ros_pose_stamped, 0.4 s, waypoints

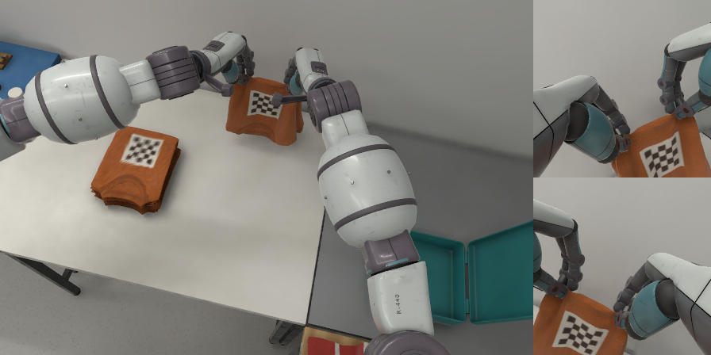R 965 -374 263, 32 26 -91, 94 1 34, 0, tips 22 53 151, 30 69 154, 6 66 152. L 971 -260 264, 29 -32 -90, -93 15 -35, 0, tips 23 -51 151, 29 -70 155, 5 -68 154. Base. Camera 311 -360 986, 48 1 -88, 15 -99 7
right_pose: {position: {x: 0.9648, y: -0.3737, z: 0.2633}, orientation: {x: 0.670, y: 0.712, z: 0.209, w: 0.031}}
right_gripper: {position: 0.0000}
right_thumb: {thumb_x: 0.0219, thumb_y: 0.0526, thumb_z: 0.1509}
right_index: {index_x: 0.0303, index_y: 0.0689, index_z: 0.1540}
right_middle: {middle_x: 0.0056, middle_y: 0.0661, middle_z: 0.1522}
left_pose: {position: {x: 0.9707, y: -0.2597, z: 0.2636}, orientation: {x: -0.615, y: 0.757, z: -0.219, w: 0.012}}
left_gripper: {position: 0.0000}
left_thumb: {thumb_x: 0.0227, thumb_y: -0.0505, thumb_z: 0.1515}
left_index: {index_x: 0.0289, index_y: -0.0700, index_z: 0.1545}
left_middle: {middle_x: 0.0054, middle_y: -0.0679, middle_z: 0.1536}
base: {forward: 0.0000, left: 0.0000, turn_left: 0.000}

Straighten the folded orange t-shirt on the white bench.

right_pose: {position: {x: 0.9248, y: -0.3717, z: 0.2424}, orientation: {x: 0.671, y: 0.708, z: 0.218, w: 0.035}}
right_thumb: {thumb_x: 0.0244, thumb_y: 0.0705, thumb_z: 0.1431}
right_index: {index_x: 0.0293, index_y: 0.0537, index_z: 0.1479}
right_middle: {middle_x: 0.0062, middle_y: 0.0627, middle_z: 0.1504}
left_pose: {position: {x: 0.9311, y: -0.2572, z: 0.2436}, orientation: {x: -0.614, y: 0.757, z: -0.224, w: 0.017}}
left_thumb: {thumb_x: 0.0244, thumb_y: -0.0707, thumb_z: 0.1434}
left_index: {index_x: 0.0289, index_y: -0.0520, index_z: 0.1475}
left_middle: {middle_x: 0.0060, middle_y: -0.0618, middle_z: 0.1507}
base: {forward: 0.0000, left: -0.0001, turn_left: 0.000}
